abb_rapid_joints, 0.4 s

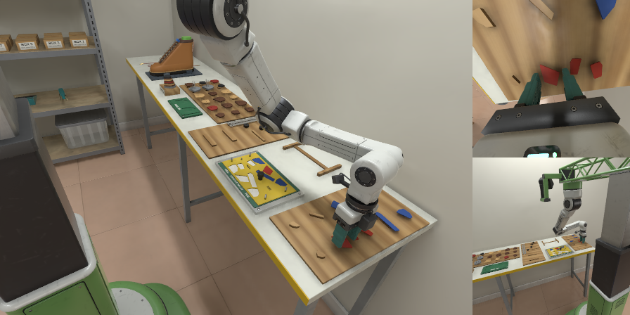R joints -14 38 93 100 -38 -96 12, 547 -314 885, 0 0 -100, 99 -11 0, 44. Torso joints 596. Base. Camera 20 -512 1450, 50 66 -57, 82 -57 5
MoveAbsJ [-14.1,37.9,93.3,100.4,-38.0,-96.1,11.5], vmax, fine, tool0;
g_MoveTo 43.6;
Set_torso [596.3];
Set_base [0.0,0.0,0.0];

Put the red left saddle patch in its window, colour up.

MoveAbsJ [-14.2,37.6,93.7,99.5,-37.5,-95.2,11.9], vmax, fine, tool0;
